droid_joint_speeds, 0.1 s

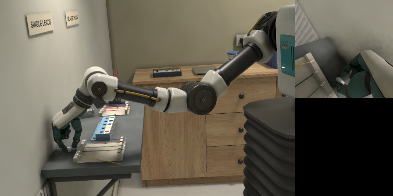R joints 57 -9 58 -9 -72 -11, 716 -158 870, 4 -17 -99, 97 22 0, 6, tips 15 32 124, 16 61 125, 6 44 74, -10 40 66, -22 39 60. Torso joints 276. Base. Camera 599 781 1267, -14 -95 -28, -98 16 -7

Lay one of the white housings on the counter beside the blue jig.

[-0.01, 0.00, -0.02, 0.00, 0.02, 0.00, 0.94, 0.000, 0.000, 0.000, 0.000, 0.000, 0.000, 0.000, 0.000, 0.000, 0.000, 0.000, 0.000, 0.000, 0.000, 0.000, 0.000, 0.000, 0.000, 0.00]
